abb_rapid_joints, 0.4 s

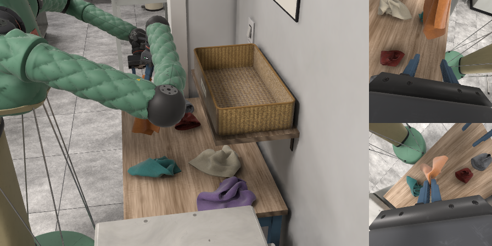R joints 73 27 -83 121 89 -89 -59, 530 69 1113, -22 12 -97, 48 88 0, 6. L joints 16 73 -41 128 99 -51 -57, 508 264 998, 0 -71 -70, -100 -1 0, 53. Torso joints 856. Base. Camera 495 -1550 1871, 9 85 -52, 99 -12 -3
T_ROB_R: MoveAbsJ [73.4,27.4,-83.0,121.0,89.2,-89.0,-59.0], vmax, fine, tool0;
T_ROB_R: g_MoveTo 6.1;
T_ROB_L: MoveAbsJ [16.0,73.1,-41.4,127.8,98.6,-50.8,-57.1], vmax, fine, tool0;
T_ROB_L: g_MoveTo 53.0;
Set_torso [856.1];
Set_base [0.0,0.0,0.0];

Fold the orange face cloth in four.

T_ROB_R: MoveAbsJ [74.3,26.2,-83.7,119.3,90.2,-91.3,-70.5], vmax, fine, tool0;
T_ROB_R: g_MoveTo 6.4;
T_ROB_L: MoveAbsJ [17.8,71.5,-41.5,127.2,100.1,-54.4,-55.7], vmax, fine, tool0;
T_ROB_L: g_MoveTo 49.9;
